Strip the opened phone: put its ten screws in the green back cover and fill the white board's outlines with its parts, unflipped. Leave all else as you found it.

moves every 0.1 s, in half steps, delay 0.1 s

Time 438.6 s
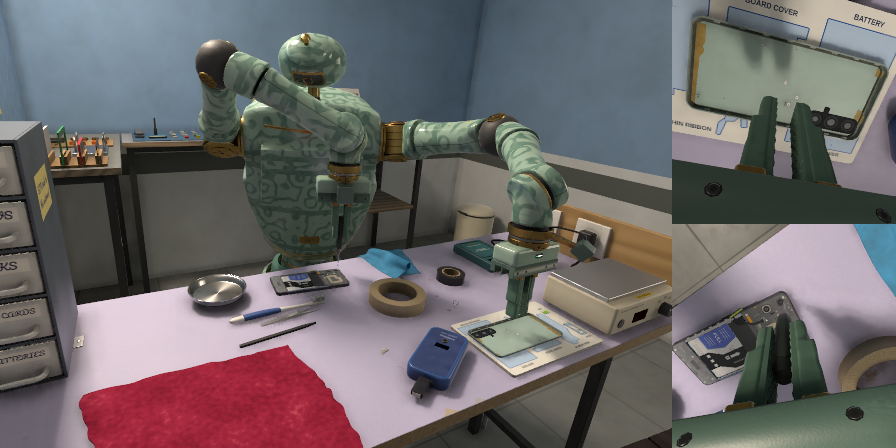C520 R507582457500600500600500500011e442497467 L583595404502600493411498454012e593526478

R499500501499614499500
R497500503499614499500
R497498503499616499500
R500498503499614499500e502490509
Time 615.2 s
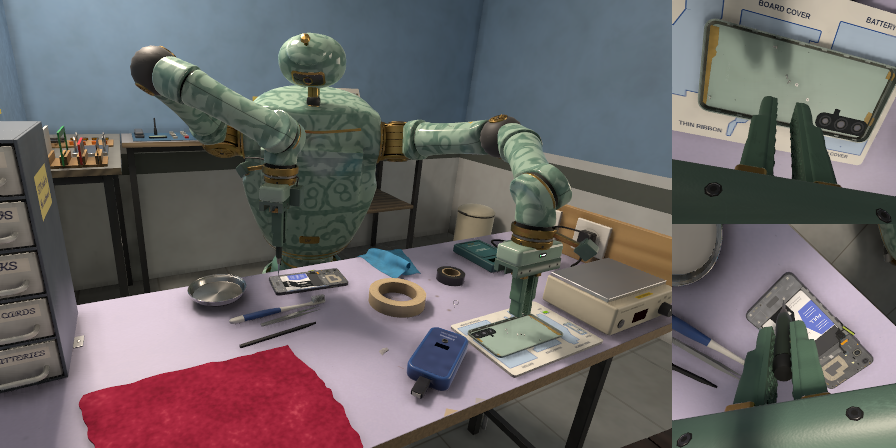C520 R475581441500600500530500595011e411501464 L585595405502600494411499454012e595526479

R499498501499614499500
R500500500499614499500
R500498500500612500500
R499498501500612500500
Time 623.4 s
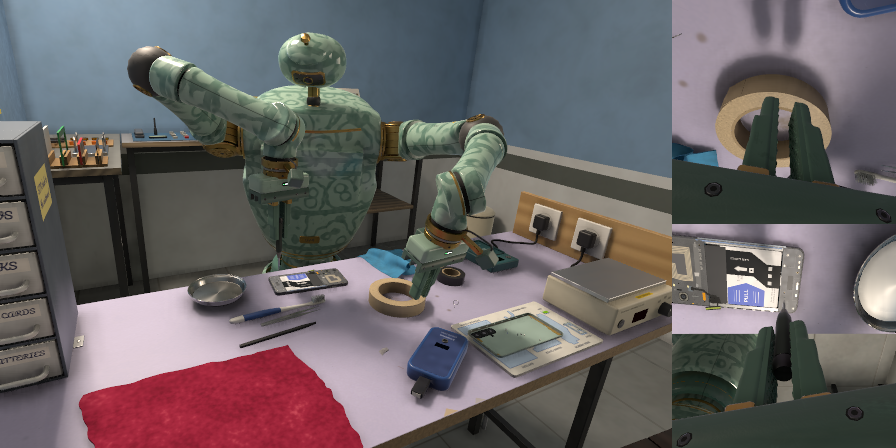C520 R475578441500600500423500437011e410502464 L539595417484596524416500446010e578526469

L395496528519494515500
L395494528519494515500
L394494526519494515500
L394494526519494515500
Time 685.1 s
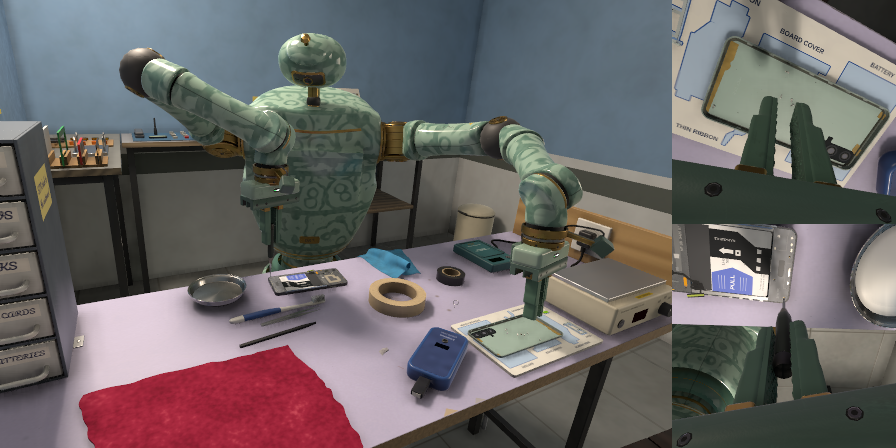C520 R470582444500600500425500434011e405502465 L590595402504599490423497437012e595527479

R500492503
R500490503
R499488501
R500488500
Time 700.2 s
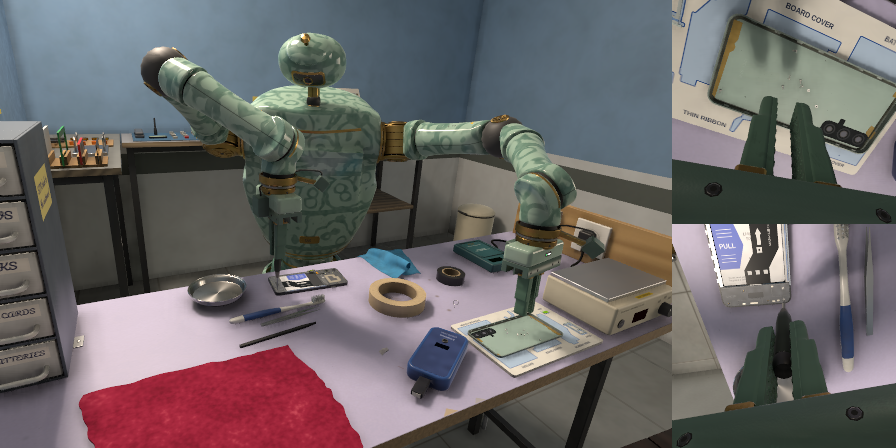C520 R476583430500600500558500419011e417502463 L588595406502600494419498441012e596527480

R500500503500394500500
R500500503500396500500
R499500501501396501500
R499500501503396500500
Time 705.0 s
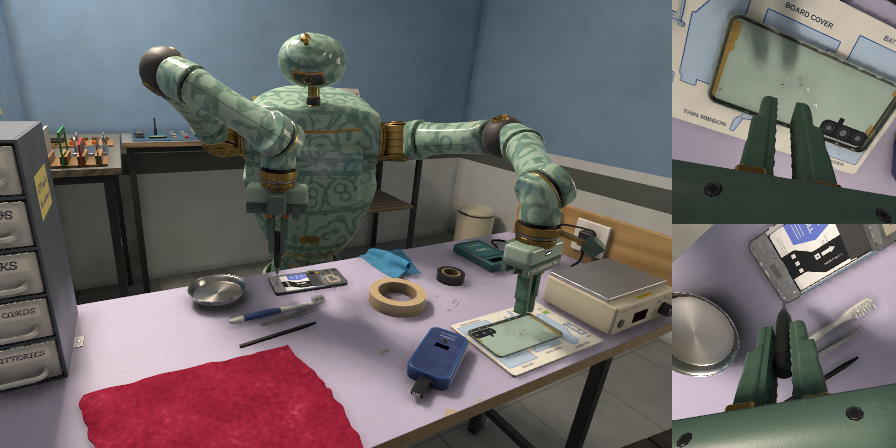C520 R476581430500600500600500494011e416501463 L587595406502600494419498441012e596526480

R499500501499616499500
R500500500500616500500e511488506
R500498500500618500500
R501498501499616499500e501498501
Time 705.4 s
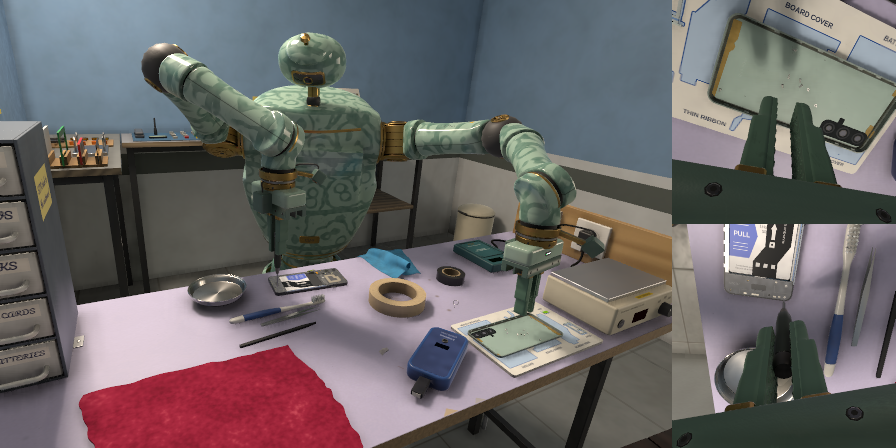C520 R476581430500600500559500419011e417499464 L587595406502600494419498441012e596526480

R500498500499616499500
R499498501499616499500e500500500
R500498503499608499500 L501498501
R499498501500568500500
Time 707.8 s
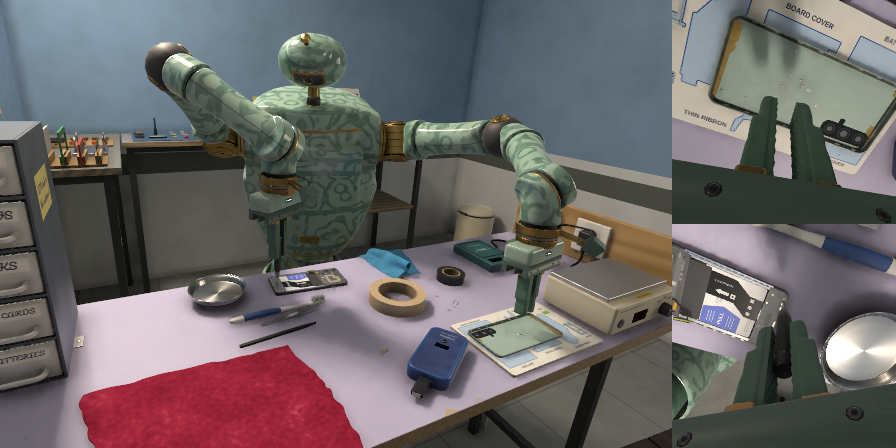C520 R476583430500600500447500415011e418499464 L588595406502600494419498441012e596527480

R501502501500464500500
R501502501500444500500
R501502501500428500500
R500502503501410499500
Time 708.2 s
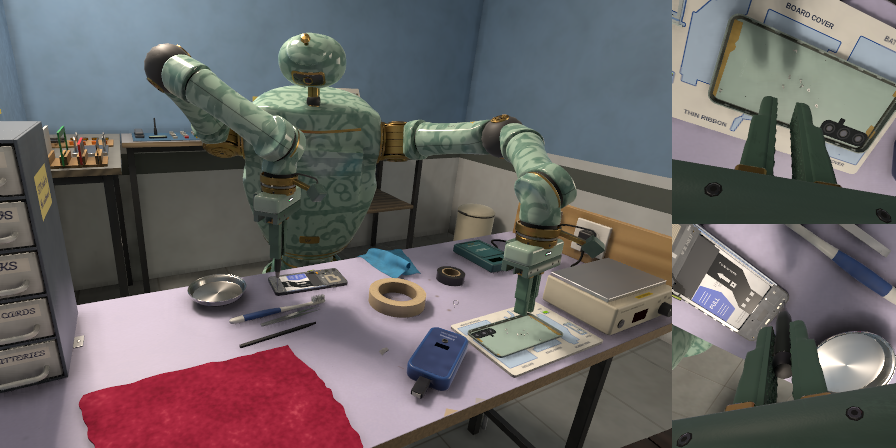C520 R476583430500600500477500403011e418500463 L588595406502600494419498441012e596527480

R500502503503396500500
R500502503501390501500
R500502503501390501500
R500502503501388501500
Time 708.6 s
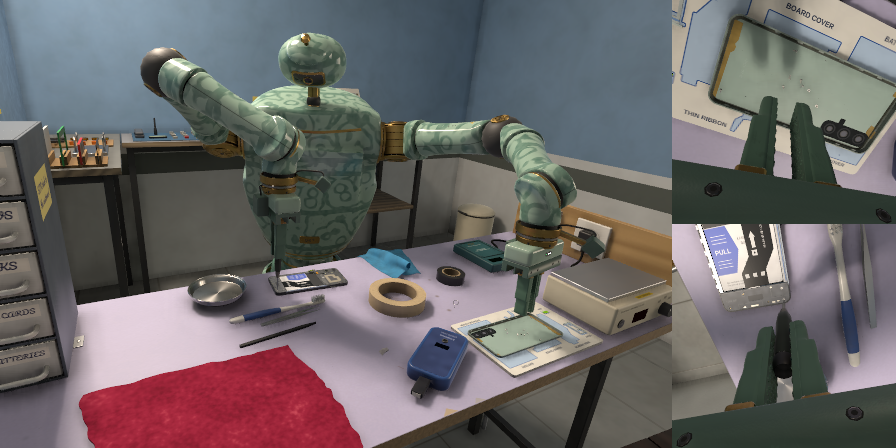C520 R476583430500600499551500414011e417502463 L588595406502600494419498441012e596527480

R500502503503388500500
R500502503503390500500e496504498
R500502503501390501500
R500502503501390501500
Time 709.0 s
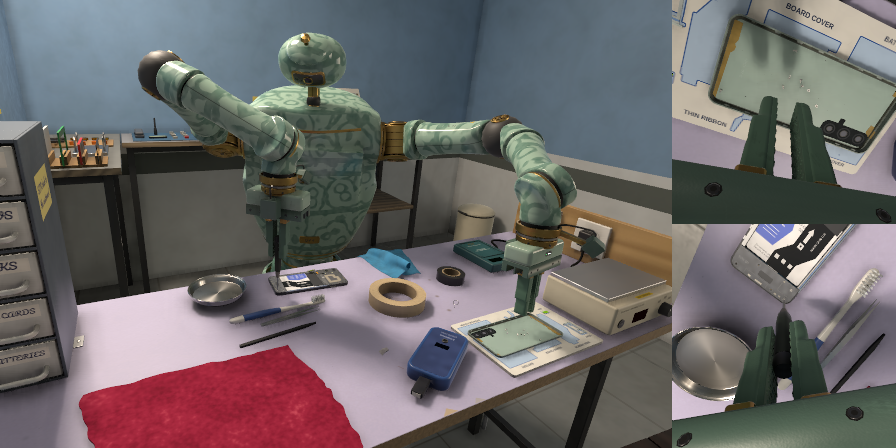C520 R476583430500600500598500480011e415503462 L588595406502600494419498441012e596527480

R498502504501390501500
R497502503501388501500
R499502501501390501500
R499502501503390503500
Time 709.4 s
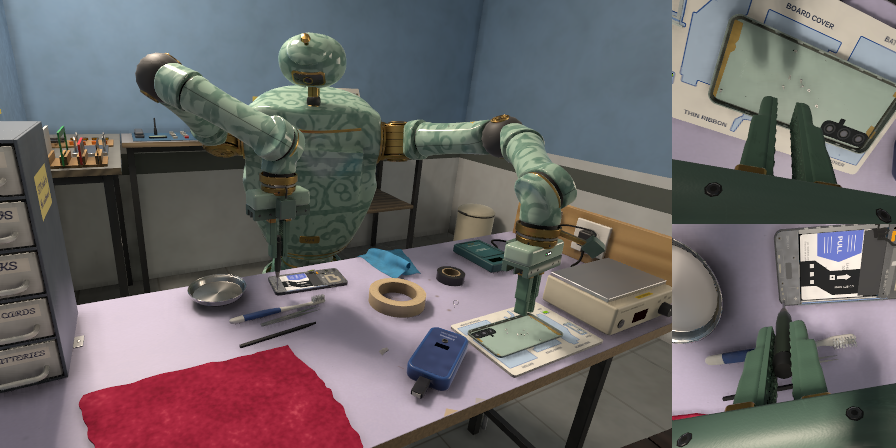C520 R476583430500600499581500559011e414504461 L588595406502600494419498441012e596527480

R499502501503388503500
R499502501501388501500
R499502501501390501500
R499502501501390501500e500500500
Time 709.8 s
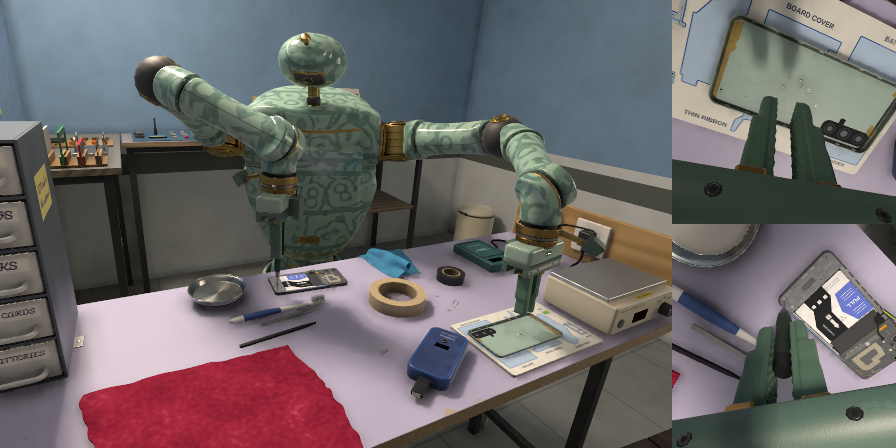C520 R476583430500600500511500599011e414506461 L588595406502600494419498441012e596527480

R499502501501390501500
R499502501501390501500
R499502499501390501500
R499502499501390501500
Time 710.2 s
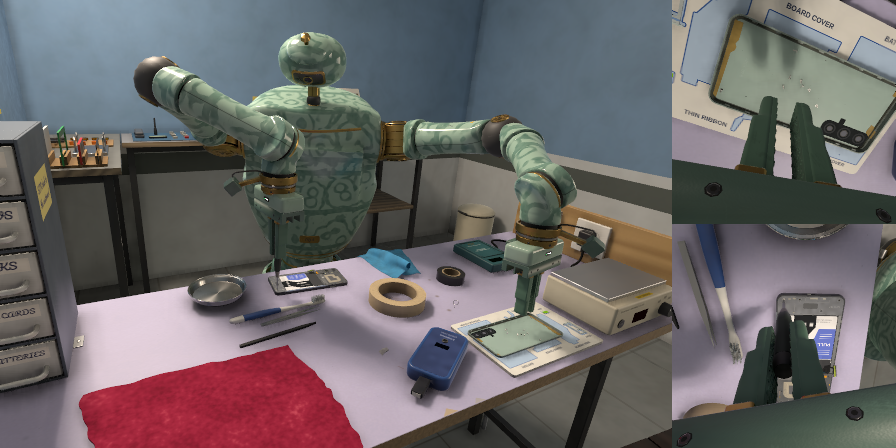C520 R476583430500600500434500575011e414506461 L588595406502600494419498441012e596526480

R500502500499390501500
R500502500499390501500
R500502500500390500500
R500502500501388501500
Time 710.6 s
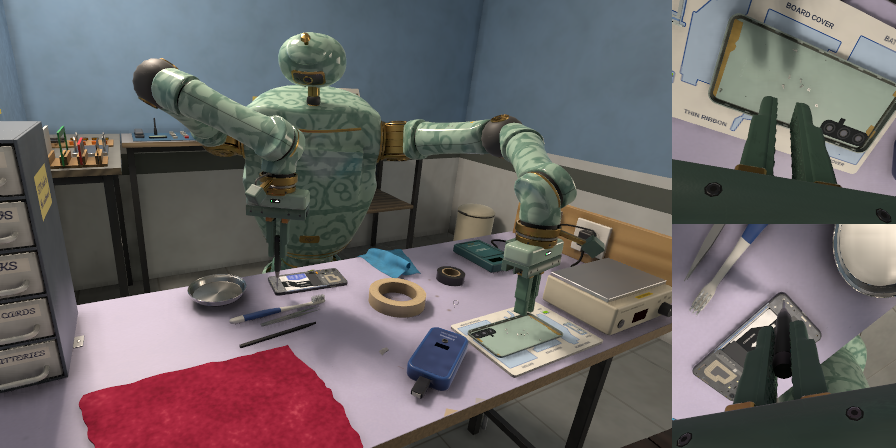C520 R475583430500600500400500502011e413507460 L588595406502600494419498441012e596526480

R500502500500396500500
R500502500500436500500
R500502500500476500500
Re507494502
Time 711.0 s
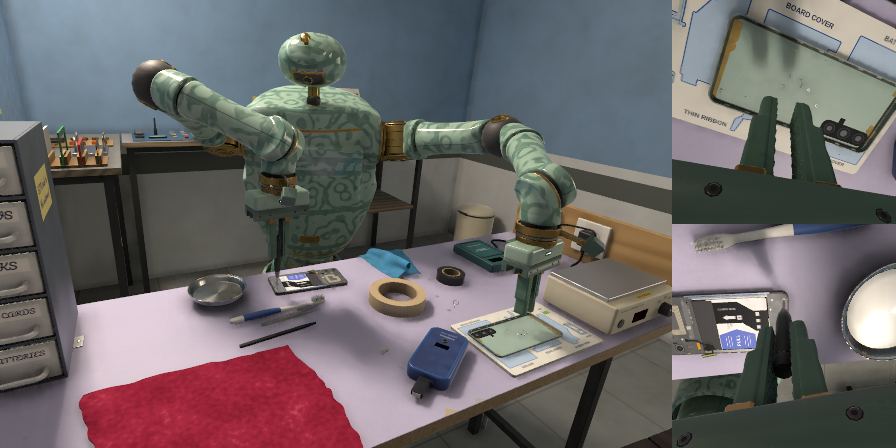C520 R475583430500600500416500446011e413508460 L588595406502600494419498441012e596526480

hold
hold
R501496501
R501492501499504499500
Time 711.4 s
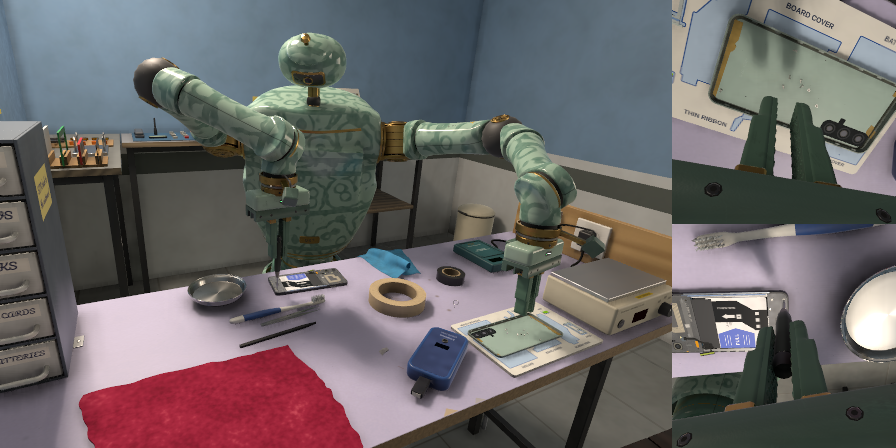C520 R475583430500600500416500445011e414507460 L588595406502600494419498441012e596527480

R499490501499514499500
R499490501500530500500
R499492501500566500500
R501494501500600500500
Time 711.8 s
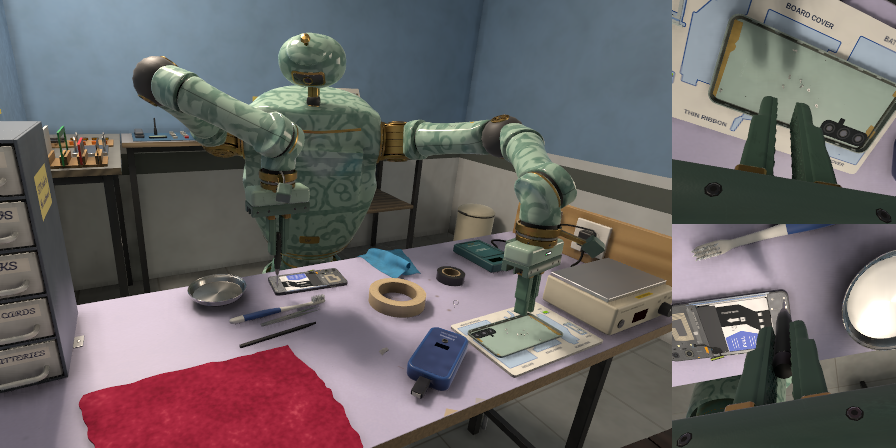C520 R475581430500600500408500461011e413506461 L588595406502600494419498441012e596527480

R500496503499612499500
R499498501499614499500
R499498501499616499500
R499500501499618499500e506492503
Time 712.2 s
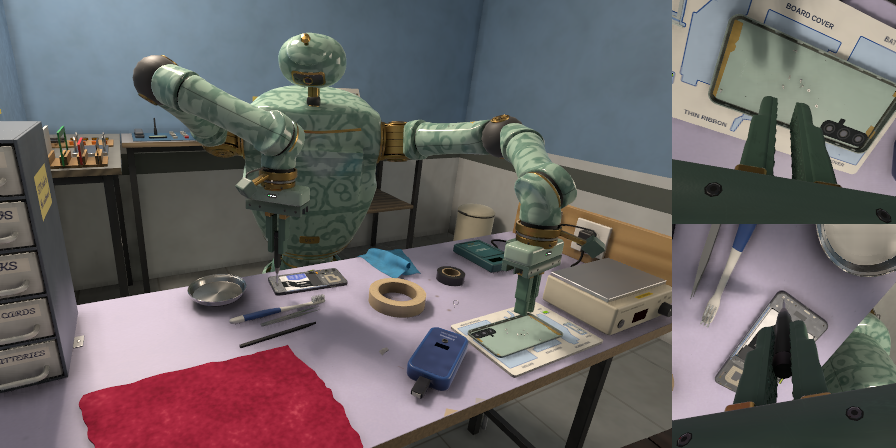C520 R475581430500600500410500543011e413506461 L588595406502600494419498441012e596527480

R501500501499616499500
R501498501499616499500
R499498501499616499500
R499498501499616499500
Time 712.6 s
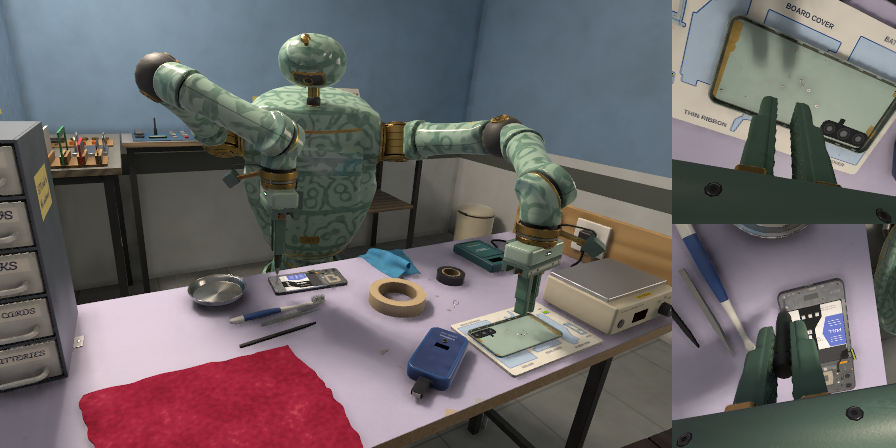C520 R476581430500600500476500597011e414504462 L588595406502600494419498441012e596527480

R500498503499616499500
R500500503499616499500
R500500500499616499500e507490505
R500498500499618499500
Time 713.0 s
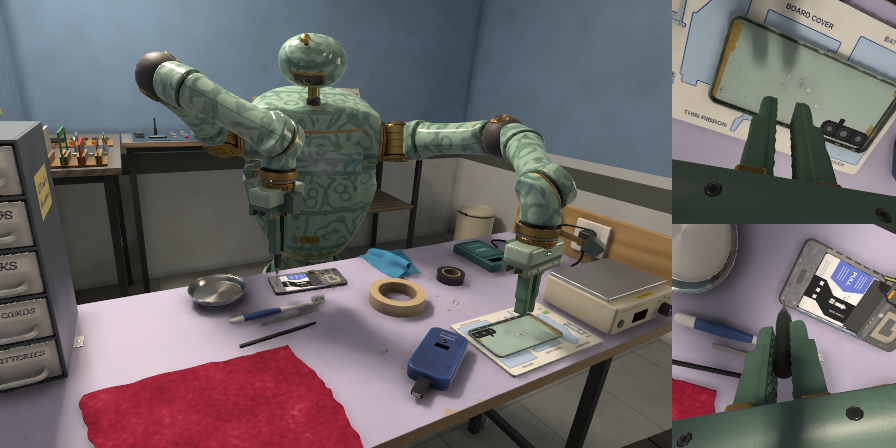C520 R475581431500600500560500580011e414504462 L588595406502600494419498441012e596527480

R501496501499618499500
R500498503500616500500
R499500501500616500500
R500500500499616499500
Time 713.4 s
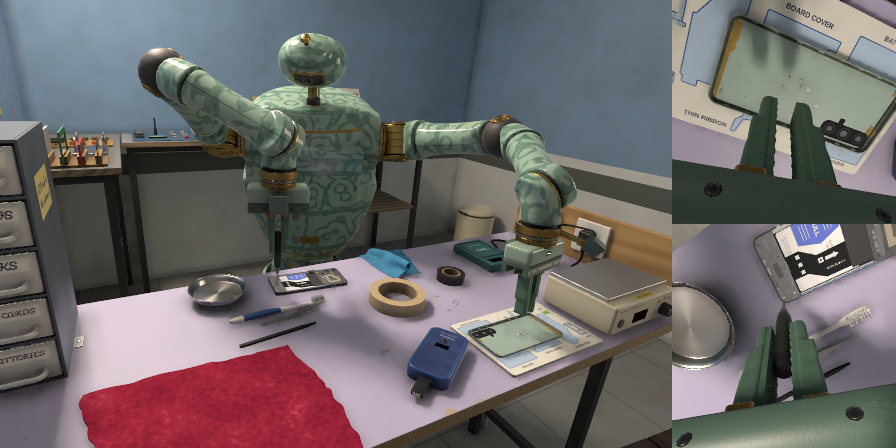C520 R476581430500600500600500505011e415502463 L588595406502600494419498441012e596527480

R501498501499616499500
R501498501499616499500e508488506
R500498500499616499500
R499498501499616499500
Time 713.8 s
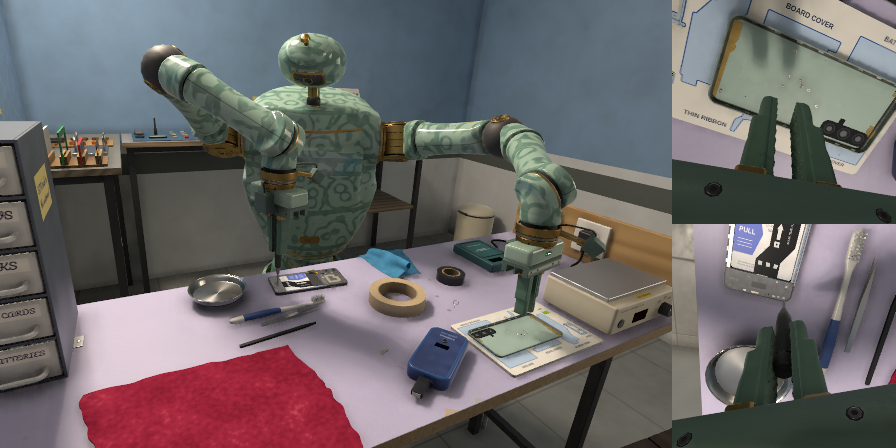C520 R476581430500600500567500426011e417501463 L588595406502600494419498441012e596527480

R499498501500616500500
R499498501500616500500
R500498500499616499500
R500500500499608499500
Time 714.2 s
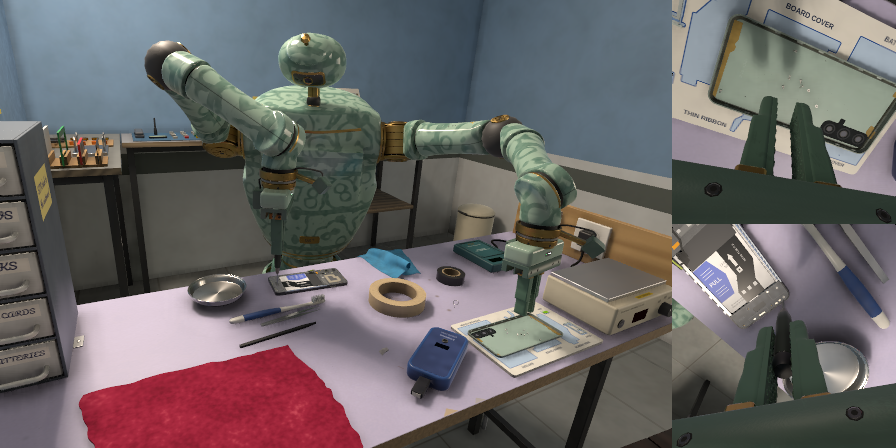C520 R476581430500600500485500401011e418499464 L588595406502600494419498441012e596527480

R499500501499568499500e508490506
hold
R499498501500504500500
hold
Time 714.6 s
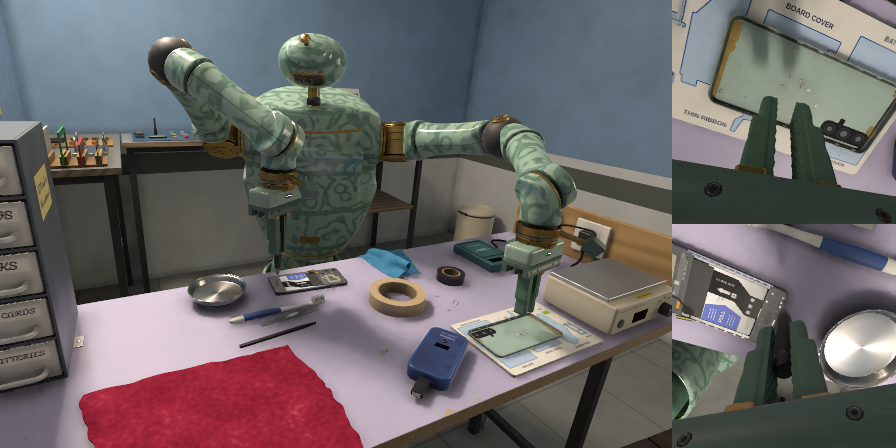C520 R476581430500600500447500415011e419497465 L588595406502600494419498441012e596527480

hold
R500504503
R501508504
R500510503
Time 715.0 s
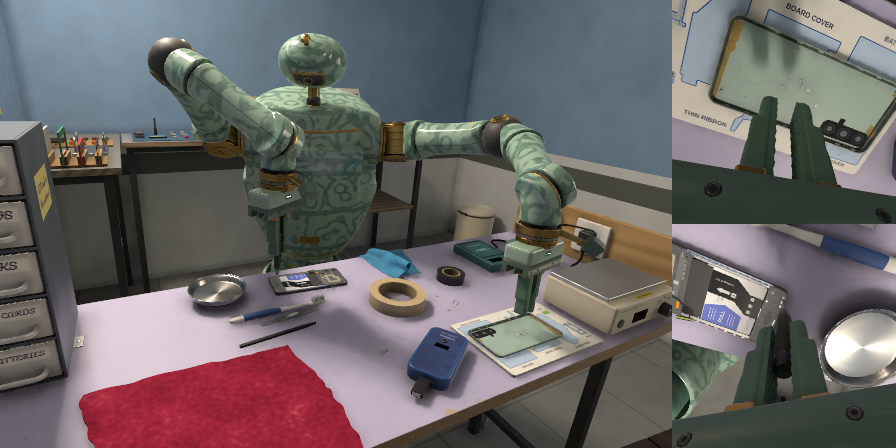C520 R476582430500600500447500415011e419497465 L588595406502600494419498441012e596527480

R500506503
R501502501
hold
hold
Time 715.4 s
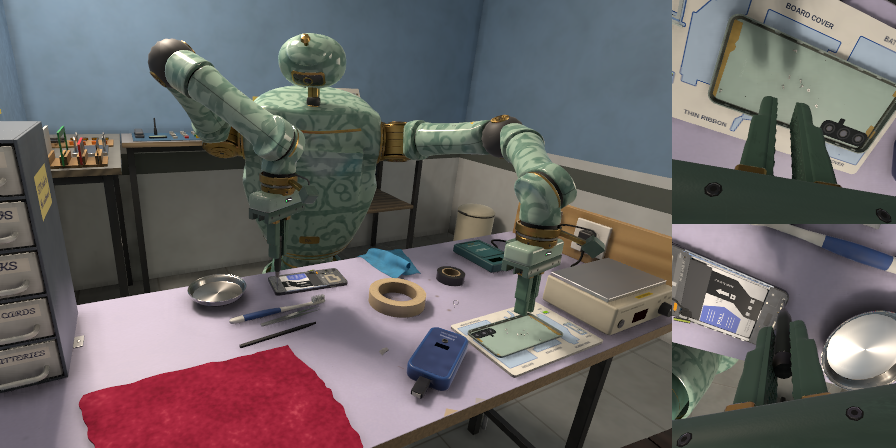C520 R476583430500600500447500415011e420498465 L588595406502600494419498441012e596527480

R499502501500484500500
R499502501500464500500
R499502501500444500500
R501502501501426501500
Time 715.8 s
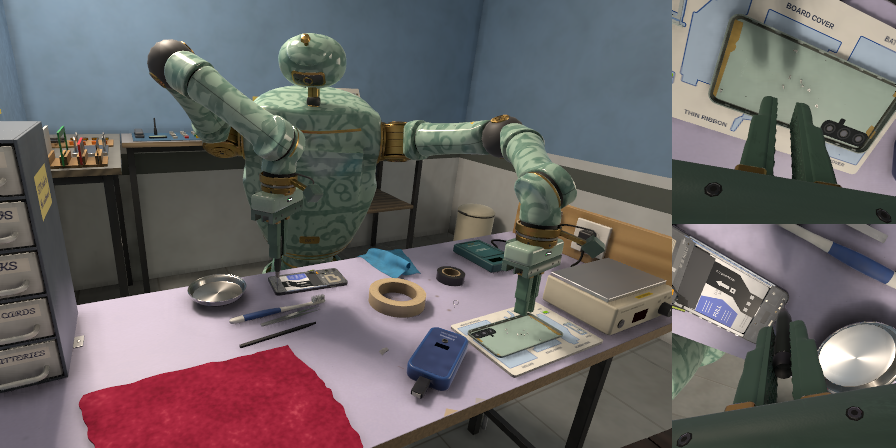C520 R476583430500600500463500407011e419498465 L588595406502600494419498441012e596527480

R501502501501410501500
R500502503503396500500
R500502503501390499500
R499502501501390499500
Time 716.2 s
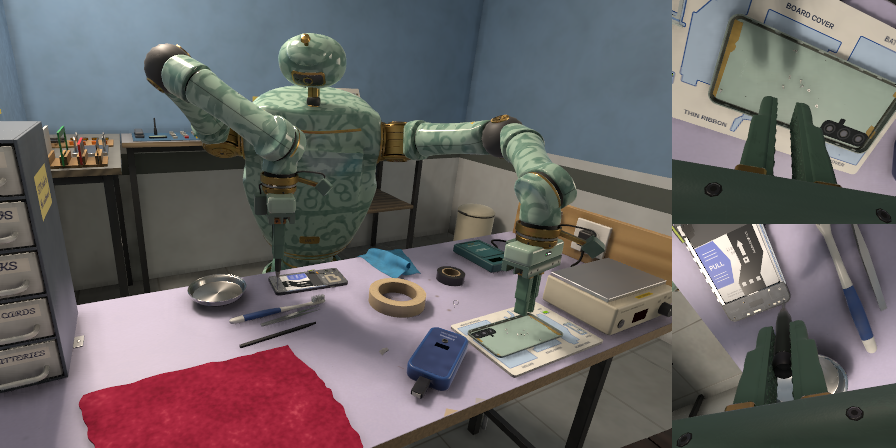C520 R476583430500600500532500405011e418500463 L588595406502600494419498441012e596527480

R500502503501390501500
R500502503501390501500
R500502503501388501500
R499502501503388500500e496508496
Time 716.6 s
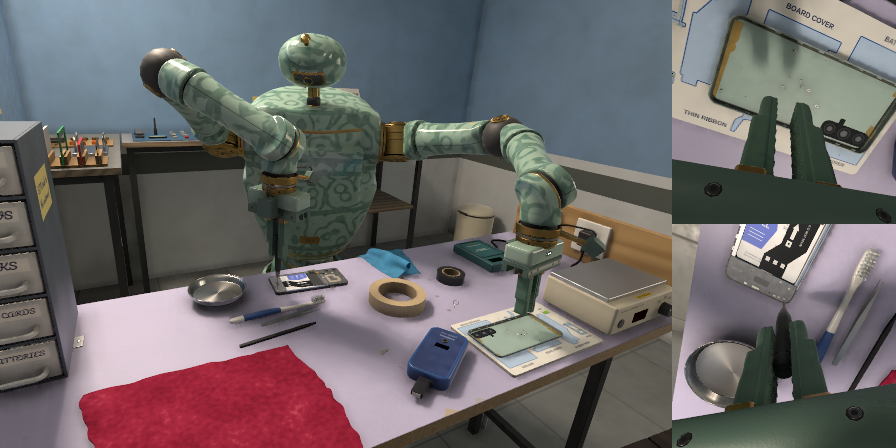C520 R476583431500600499591500460011e416502462 L588595406502600494419498441012e596527480

R499502501503390500500
R499502501501390501500
R500502503501390501500
R499502501501390501500
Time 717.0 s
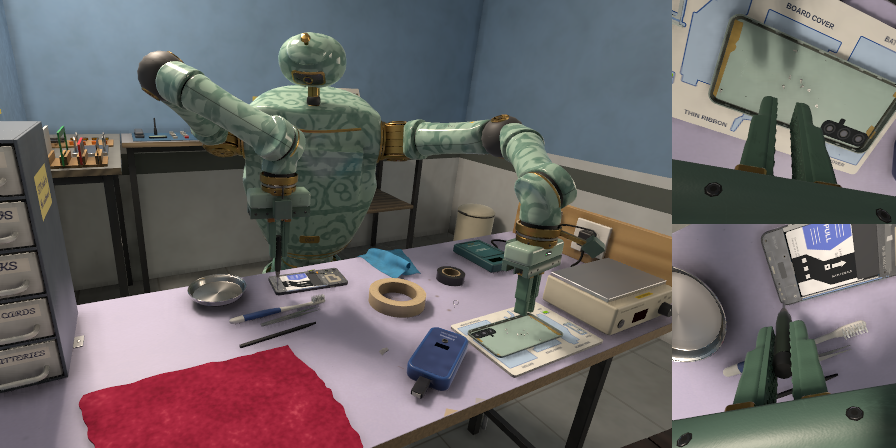C520 R476583430500600500592500540011e415504462 L588595406502600494419498441012e596526480

R499502501501388501500
R497502503501388501500
R499502501501390501500e501502499
R497502500501390501500
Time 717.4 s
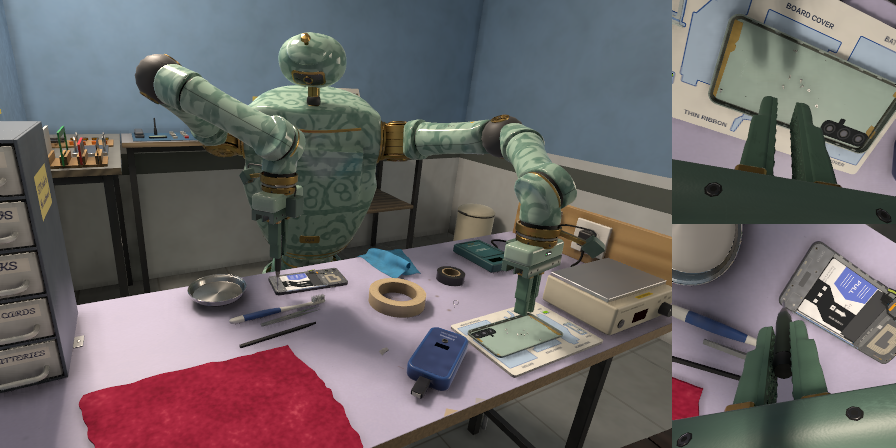C520 R476583431500600499532500595011e414505461 L588595406502600494419498441012e596526480

R497502500501390501500
R497502500501390501500
R497502500500390503500
R497502500500390503500
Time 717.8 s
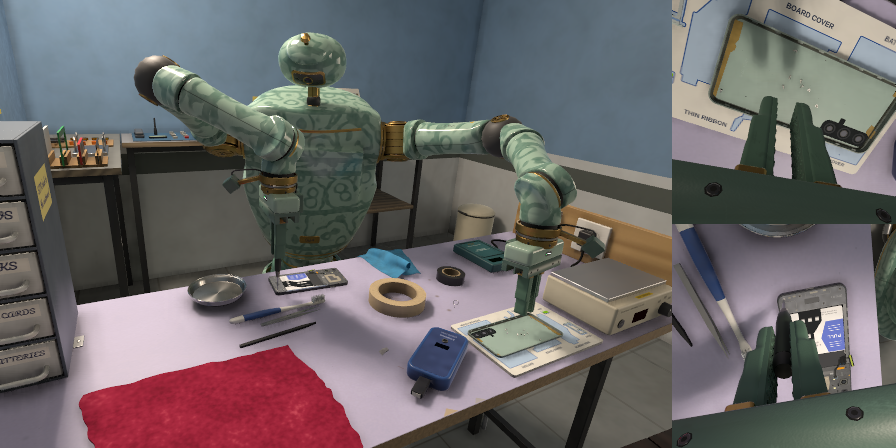C520 R476583430501600500452500588011e414506461 L588595406502600494419498441012e596527480

R499502501501388501500
R500502500501390501500
R500502500501390501500
R500502500500388500500e504500499
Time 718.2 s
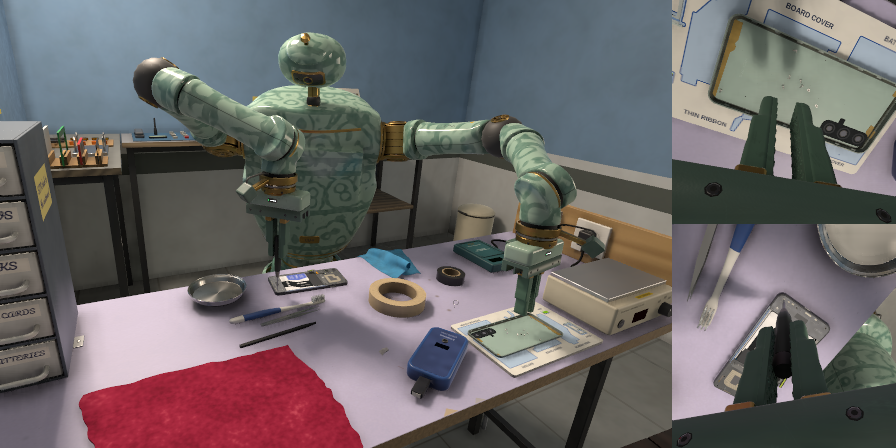C520 R476583430500600500403500524011e413507460 L588595406502600494419498441012e596527480

R500502500500390500500
R500502500500396500500
R500502500500436500500
R500502500500478500500
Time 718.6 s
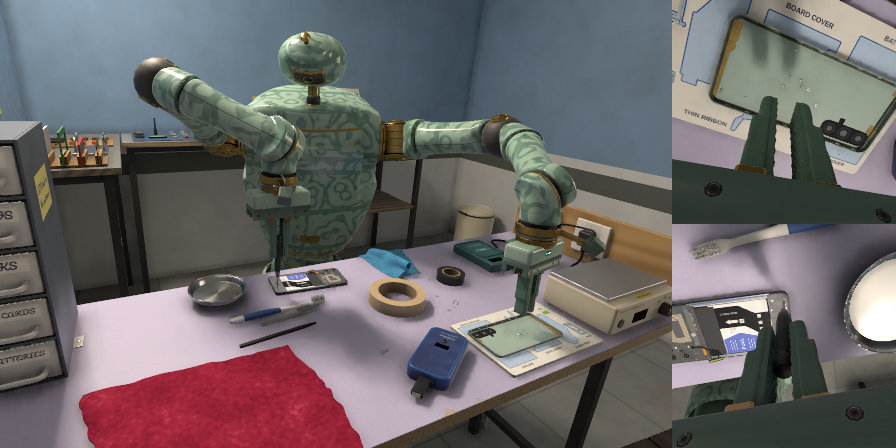C520 R476583430500600500414500449011e414507460 L588595406502600494419498441012e596526480

hold
hold
R499496501
R499492501499502499500
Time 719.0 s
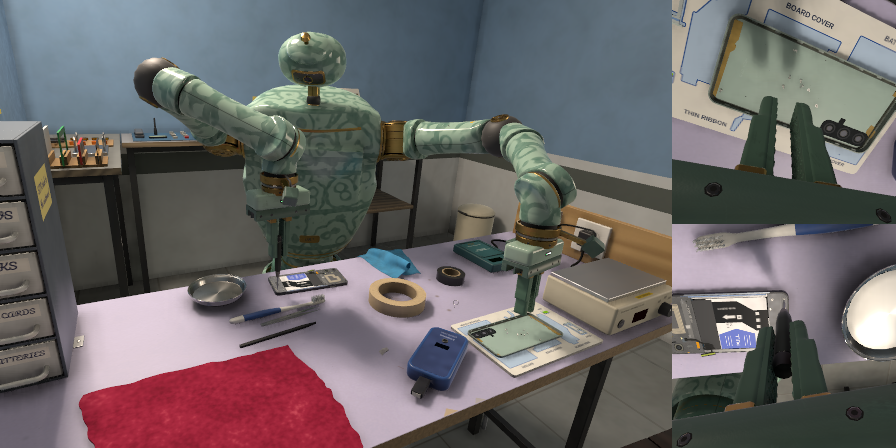C520 R476583430500600500416500446011e414507460 L588595406502600494419498441012e596526480

R499490501500514500500
R500490503500532500500
R501492501500566500500
R500494500499598499500
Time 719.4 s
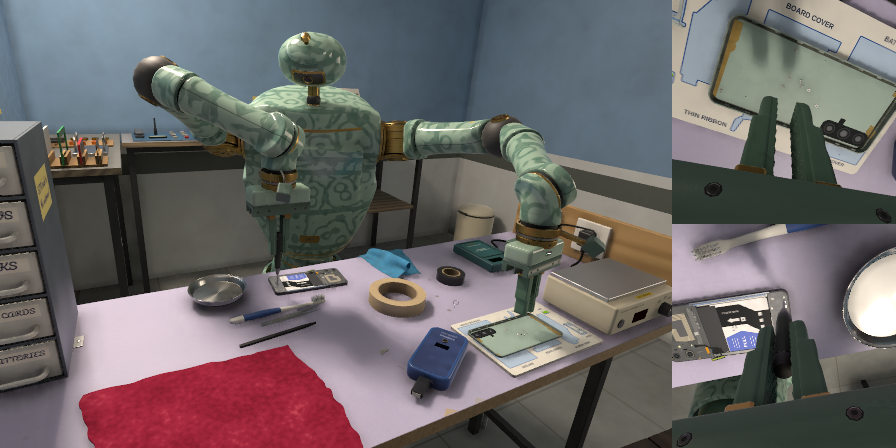C520 R476581431500600500407500462011e413506461 L588595406502600494419498441012e596526480

R499496501499612499500e501492504
R499498501499614499500
R499498501499616499500
R499498501499616499500
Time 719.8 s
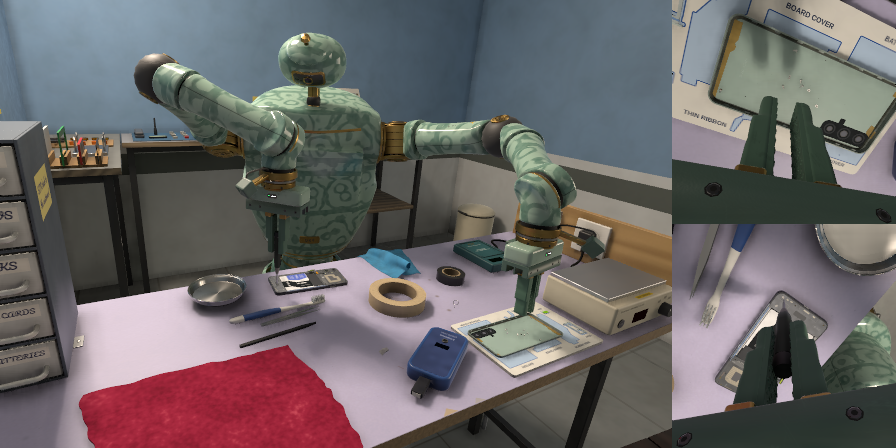C520 R475581430500600500410500544011e414505461 L588595406502600494419498441012e596527480

R500498503499616499500
R501500501499616499500
R501500501499616499500e507494502
R499498501499616499500
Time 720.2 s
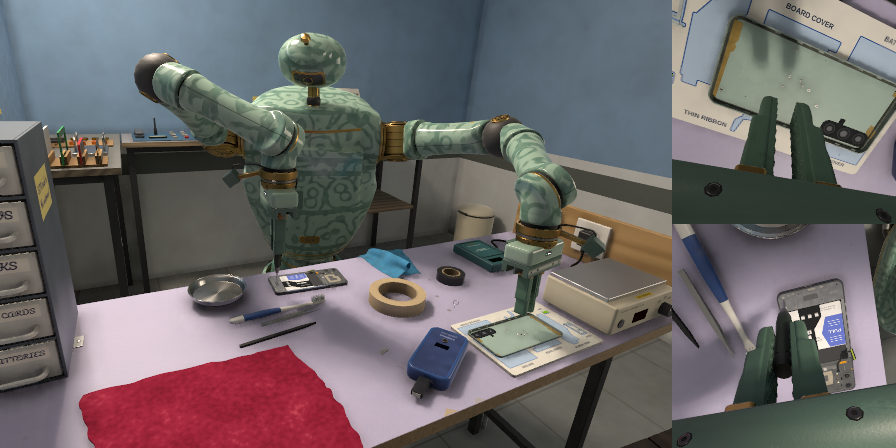C520 R476581430500600500476500597011e414505462 L588595406502600494419498441012e596527480

R499498501499616499500
R499500501499616499500
R500498503499616499500e507490505
R500498503499616499500
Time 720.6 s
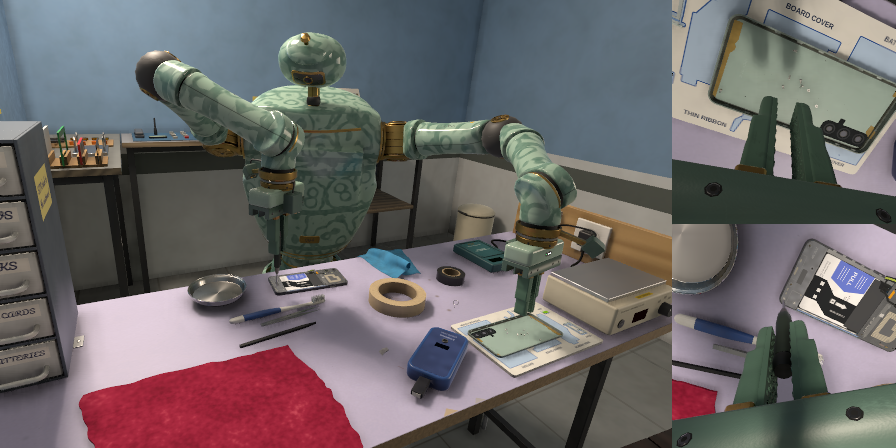C520 R475581431500600500560500580011e414503462 L588595406502600494419498441012e596526480

R501498501500614500500
R500498500500616500500
R501498501499616499500
R500498503499616499500e508488506
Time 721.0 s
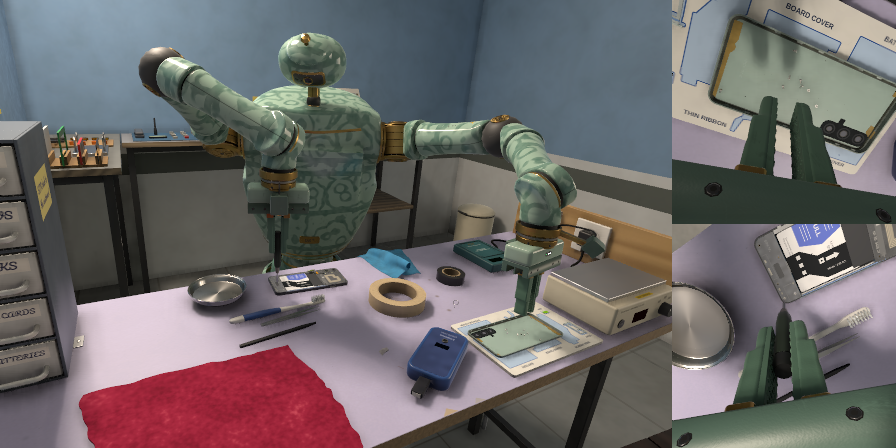C520 R476581430500600500600500505011e416502463 L588595406502600494419498441012e596527480

R499498501499616499500
R500498500499616499500
R500500500500616500500
R499500501500616500500
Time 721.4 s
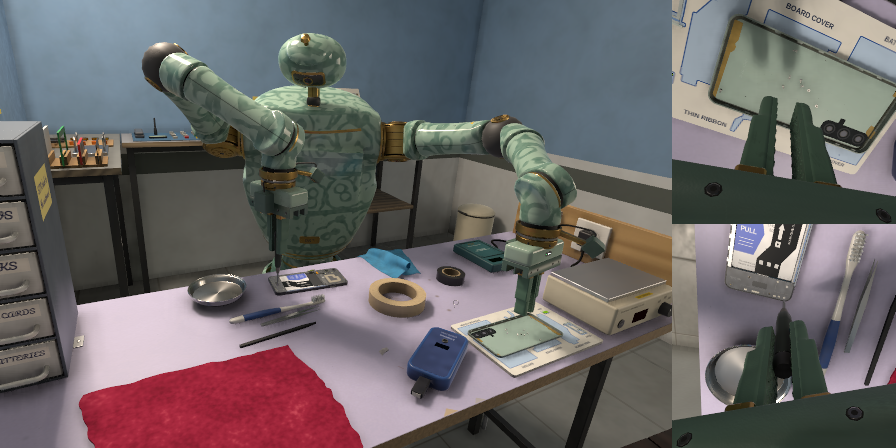C520 R476581430500600500567500426011e417499464 L588595406502600494419498441012e596527480

R500498503499616499500e499502499
R500498503499616499500
R500498500499616499500
R500498500499608499500
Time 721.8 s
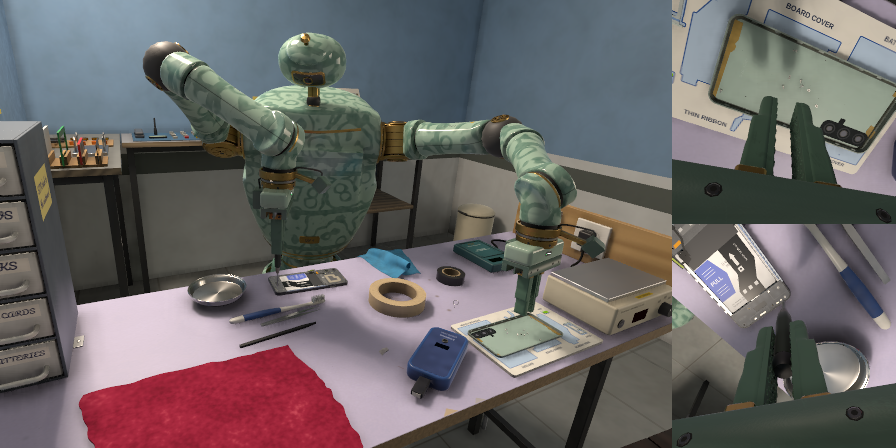C520 R476581431500600500487500401011e417499464 L588595406502600494419498441012e596527480

R499498501500568500500
R499500501500524500500
hold
hold
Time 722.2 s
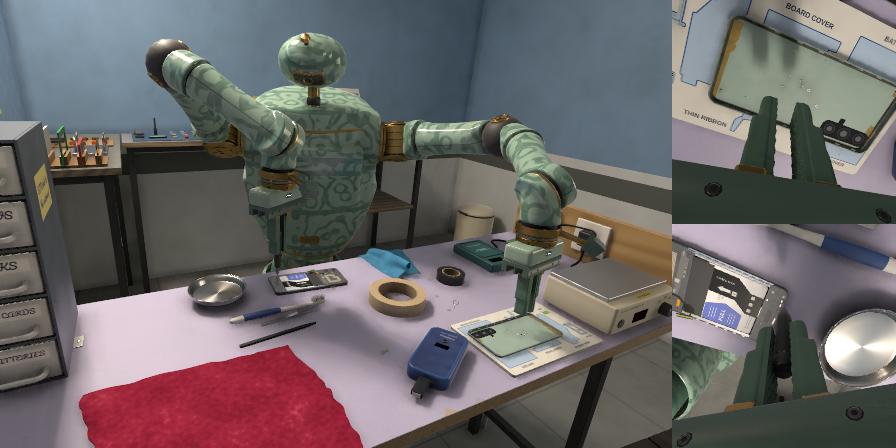C520 R476581430500600500448500415011e418498465 L588595406502600494419498441012e596527480

R500504503
R501508501
R500508500
R500506500
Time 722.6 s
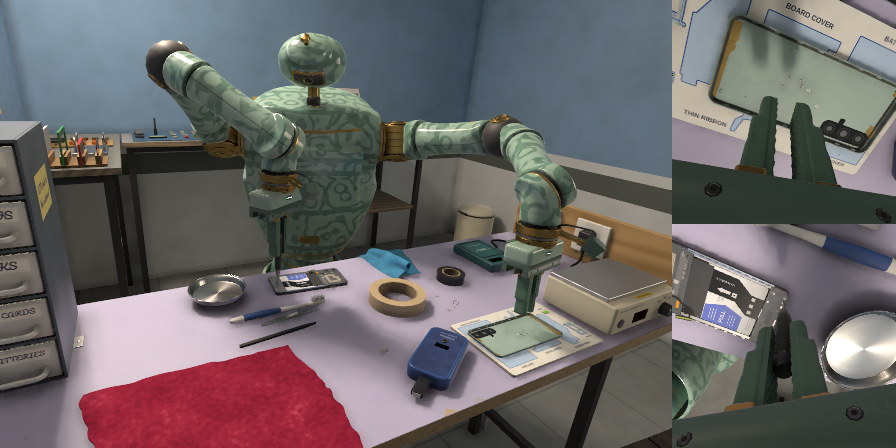C520 R476582430500600500448500415011e419498464 L588595406502600494419498441012e596527480

hold
R500500503
hold
hold
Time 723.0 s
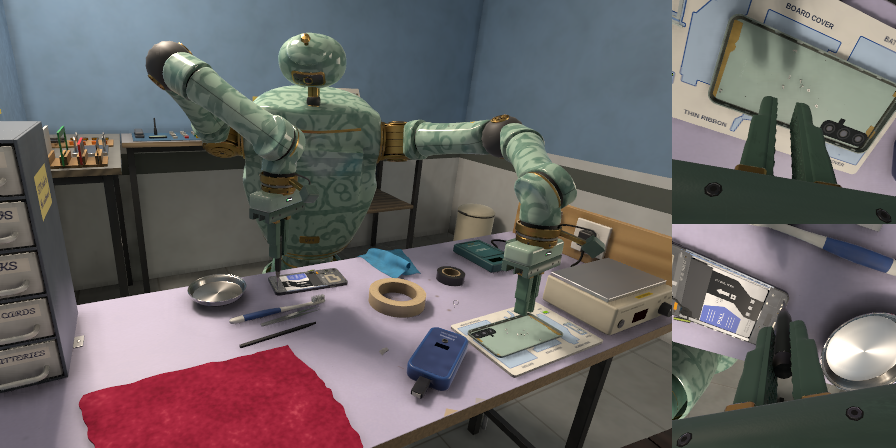C520 R476583430500600500448500415011e419499464 L588595406502600494419498441012e596527480

hold
R499498501
R499494501
hold
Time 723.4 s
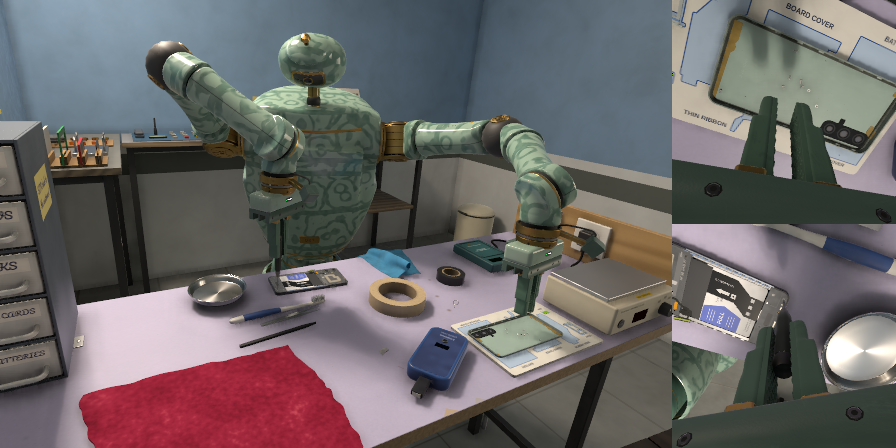C520 R476583430500600500448500415011e419499464 L588595406502600494419498441012e596527480

R500498500
R500502500
R501504501
R500502503
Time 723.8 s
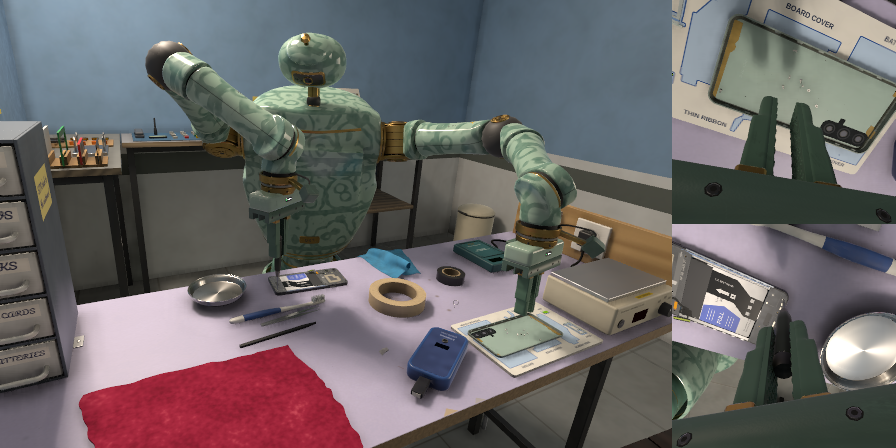C520 R476583430500600500448500415011e419499464 L588595406502600494419498441012e596527480

hold
hold
hold
R499498501
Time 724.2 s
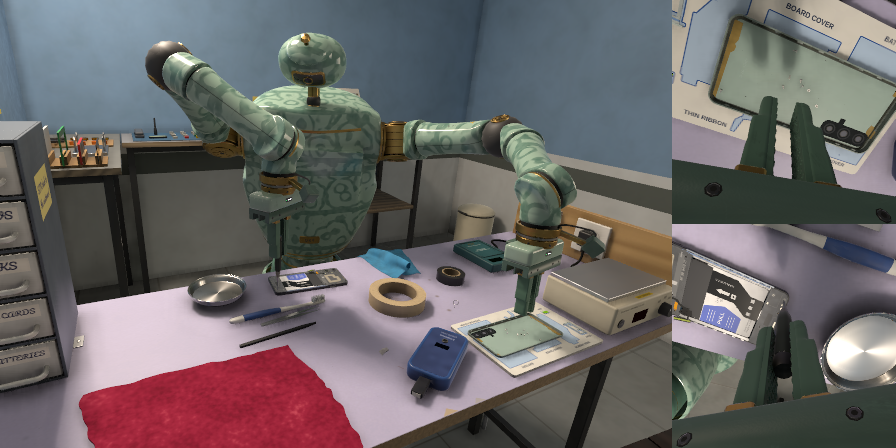C520 R476583430500600500448500415011e418499464 L588595406502600494419498441012e596527480

R499494501
hold
R500498500
R500502500
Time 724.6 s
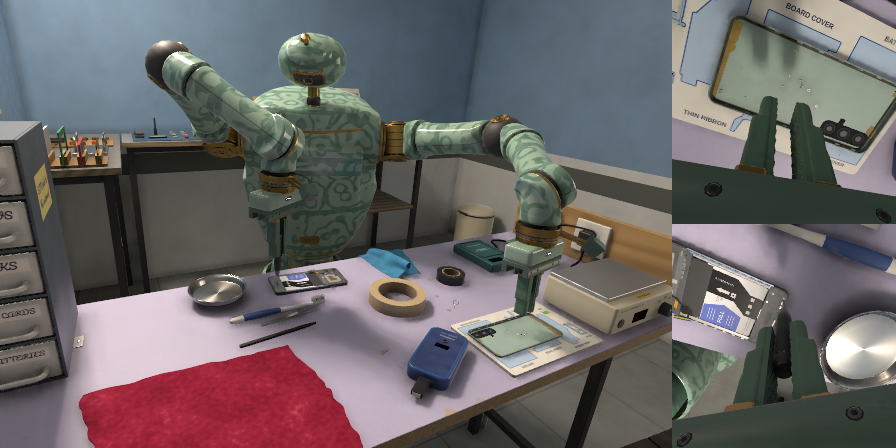C520 R476582430500600500448500415011e418499464 L588595406502600494419498441012e596527480

R501504501
R500502503
hold
hold
